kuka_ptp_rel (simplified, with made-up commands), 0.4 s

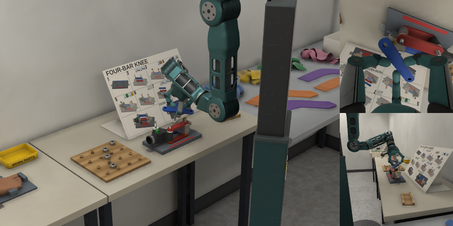R joints 32 -10 124 -46 -101 -82, 274 -229 119, 23 -26 -94, 73 69 -2, 29, tips 0 -22 135, 22 13 136, -18 10 135. Torso joints 811. Base. Camera -185 1736 1052, 22 -88 -42, -97 -24 -1

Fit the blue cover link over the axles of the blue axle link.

PTP_REL {A1 -3.75, A2 6.23, A3 -3.00, A4 5.60, A5 2.81, A6 -30.92}
GRIP(14.5)
